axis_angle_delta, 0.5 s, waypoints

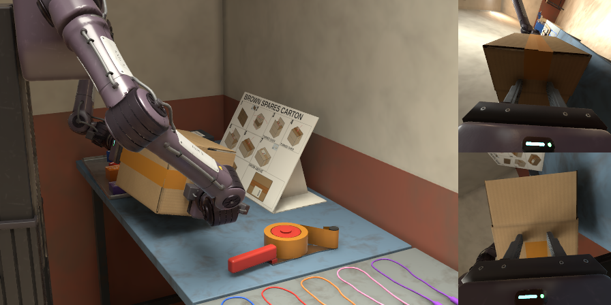R 324 -53 980, -19 98 -3, -28 -9 -95, 50. L 211 219 980, 54 -84 -9, -28 -8 -96, 50. Base. Camera 162 -1506 1511, 17 94 -30, 98 -18 -1

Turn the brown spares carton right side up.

right position: -0.2 0.4 -1.2; rotation: 0.39 -0.91 0.15 31.1; gripper: 5.0
left position: 0.4 -0.7 -1.3; rotation: 0.38 -0.91 -0.16 31.0
base: 0.0 0.0 0.0
